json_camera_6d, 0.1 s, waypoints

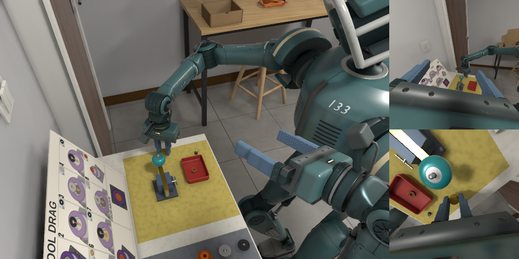R -105 72 1072, 2 72 69, -96 -18 22, 22. L 117 22 521, -66 -42 62, 72 -14 67, 110. Base. Camera 841, -2 -72 -69
{"right": {"position": [-0.105, 0.072, 1.072], "rotation": [-0.281, 0.669, -0.687, -0.959, -0.182, 0.215], "gripper": 0.022}, "left": {"position": [0.117, 0.022, 0.521], "rotation": [0.194, -0.896, -0.400, 0.724, -0.144, 0.674], "gripper": 0.110}, "base": [0.000, 0.000, 0.000]}

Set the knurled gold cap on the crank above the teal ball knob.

{"right": {"position": [-0.112, 0.042, 0.992], "rotation": [0.121, 0.691, -0.712, -0.992, 0.104, -0.068], "gripper": 0.000}, "left": {"position": [0.118, 0.022, 0.521], "rotation": [0.194, -0.896, -0.400, 0.724, -0.144, 0.674], "gripper": 0.110}, "base": [0.000, 0.000, 0.000]}
